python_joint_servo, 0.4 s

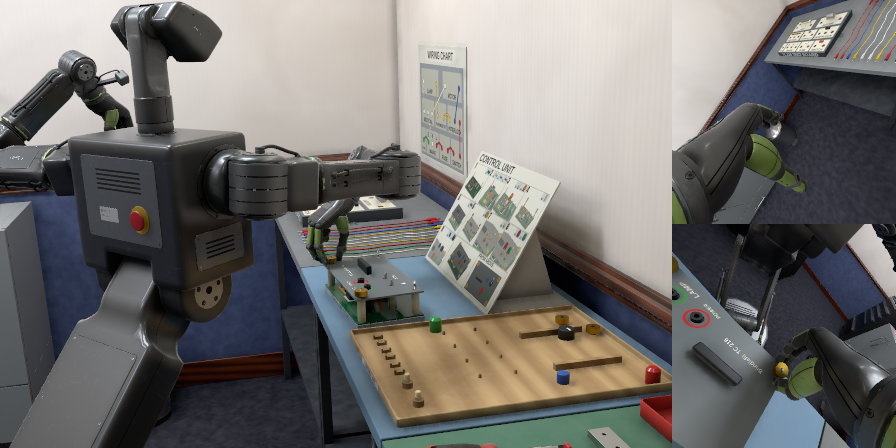R joints 84 12 -91 64 122 -94 -104, 448 -19 83, 0 0 -100, -91 41 0, 20, tips 15 28 124, 24 63 125, 7 64 126, -10 40 66, -21 39 60. L joints 107 104 -64 118 86 -98 30, 300 501 321, -1 0 -100, -94 -35 1, 96, tips 15 12 123, 21 -106 124, 4 -106 125, -13 -107 122, -28 -104 102. Torso joints 361. Base. Camera -821 -1066 579, 75 61 -25, 62 -78 -5
right.servo_j([1.467, 0.214, -1.596, 1.116, 2.124, -1.643, -1.815])
right.gripper.move(0.020)
right.move_thumb(0.015, 0.028, 0.124)
right.move_index(0.024, 0.063, 0.125)
right.move_middle(0.007, 0.064, 0.126)
right.move_ring(-0.010, 0.040, 0.066)
right.move_little(-0.021, 0.039, 0.060)
left.servo_j([1.867, 1.823, -1.122, 2.053, 1.502, -1.712, 0.517])
left.gripper.move(0.096)
left.move_thumb(0.015, 0.012, 0.123)
left.move_index(0.021, -0.106, 0.124)
left.move_middle(0.004, -0.106, 0.125)
left.move_ring(-0.013, -0.107, 0.122)
left.move_little(-0.028, -0.104, 0.102)
torso.move(0.361)
base.move(0.000, 0.000, 0.000)

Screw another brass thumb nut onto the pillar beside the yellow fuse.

right.servo_j([1.456, 0.270, -1.581, 1.185, 2.125, -1.556, -1.680])
right.gripper.move(0.004)
right.move_thumb(0.016, 0.039, 0.121)
right.move_index(0.023, 0.058, 0.123)
right.move_middle(0.006, 0.057, 0.123)
right.move_ring(-0.010, 0.040, 0.061)
right.move_little(-0.020, 0.039, 0.055)
left.servo_j([1.868, 1.822, -1.121, 2.054, 1.503, -1.713, 0.518])
